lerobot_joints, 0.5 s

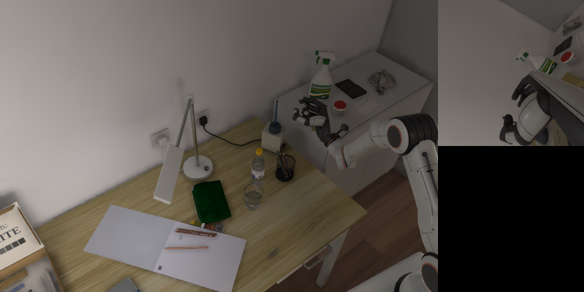R joints 15 53 99 8 -80 128, 862 -100 282, 80 58 16, 59 -80 -6, 27, tips 23 32 154, 23 100 156, 8 61 106, -14 57 93, -31 56 84. Torso joints 513. Camera -53 664 1271, 63 -28 -73, -44 -90 -3
{"j1.pos": 14.9, "j2.pos": 52.9, "j3.pos": 98.5, "j4.pos": 8.2, "j5.pos": -80.2, "j6.pos": 128.1, "grip.pos": 20, "thumb_x.pos": 23.3, "thumb_y.pos": 32.5, "thumb_z.pos": 154.5, "index_x.pos": 23.3, "index_y.pos": 100.2, "index_z.pos": 156.4, "middle_x.pos": 8.3, "middle_y.pos": 61.5, "middle_z.pos": 105.7, "ring_x.pos": -13.8, "ring_y.pos": 56.8, "ring_z.pos": 93.2, "little_x.pos": -30.6, "little_y.pos": 55.9, "little_z.pos": 84.4, "t1.pos": 513.5}

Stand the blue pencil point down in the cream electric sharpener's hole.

{"done": true}
